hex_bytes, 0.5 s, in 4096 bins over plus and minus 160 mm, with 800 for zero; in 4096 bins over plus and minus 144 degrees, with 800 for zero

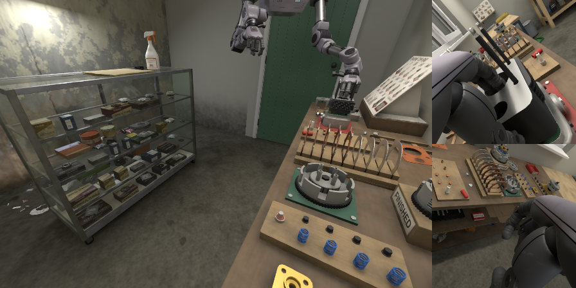R 204 24 1034, 0 100 0, 16 0 -99, 23, tips 15 20 109, 23 72 110, 5 43 74, -11 40 66, -27 38 59. L 645 218 924, -17 94 -28, 48 33 81, 52, tips 15 -10 125, 23 -77 125, 5 -79 125, -12 -43 56, -28 -40 51. Base. Camera 1143, 0 46 89, 100 -1 0

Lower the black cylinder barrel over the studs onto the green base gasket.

800800800800800800C3780080080080080080080080080080080080080080080080182285F8008008009AC800800800800800800800800800800800800800800800800800800
